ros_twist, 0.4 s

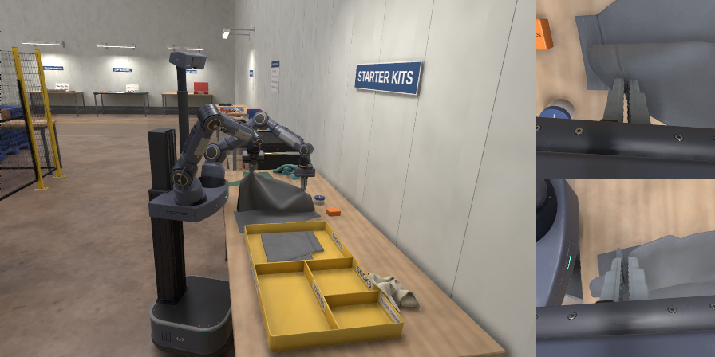R 320 82 1094, -19 47 -86, 93 37 0, 6. L 597 191 973, 0 -6 -100, -94 -34 2, 4. Base. Camera 786 -1609 1594, -21 93 -30, 97 22 2

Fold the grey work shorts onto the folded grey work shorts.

right_twist: {linear: {x: -0.007, y: 0.009, z: 0.012}, angular: {x: 0.60, y: 0.23, z: 0.00}}
right_gripper: {position: 0.006}
left_twist: {linear: {x: -0.001, y: 0.002, z: 0.006}, angular: {x: 0.37, y: 0.13, z: 0.07}}
left_gripper: {position: 0.002}
cmd_vel: {linear: {x: 0.000, y: 0.000}, angular: {z: 0.000}}
